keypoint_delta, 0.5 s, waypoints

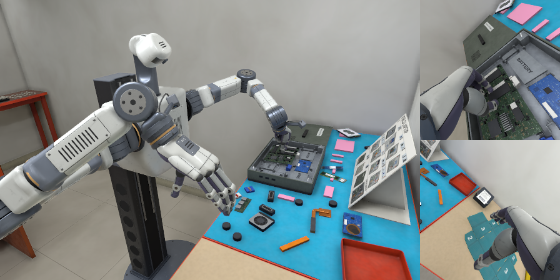R -33 324 440, 0 100 0, 94 0 -33, 96, tips 15 -12 123, 21 106 124, 4 106 125, -13 107 122, -28 104 102. L 320 572 1120, 0 100 0, -50 0 -86, 9, tips 15 -30 124, 16 -64 126, 7 -43 74, -10 -40 66, -22 -39 60. Base. Camera 628, -2 41 91, 100 5 0

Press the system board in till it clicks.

R500500500 L500500500504500508496500492t499491500i501508500m500500500r500500500l500500501 B500500500
